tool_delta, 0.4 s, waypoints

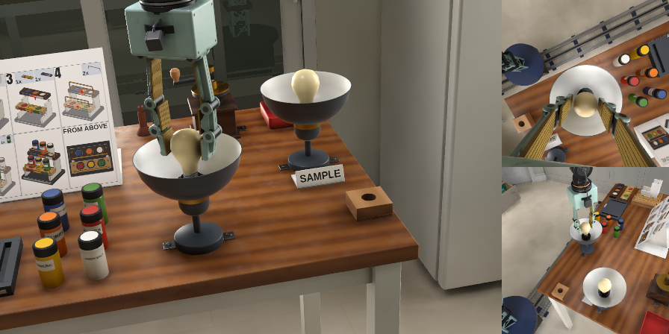R -147 501 1105, 0 100 0, -92 0 38, 66. Camera 703, -3 45 89, 100 7 0

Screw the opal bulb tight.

R500500499500500424500
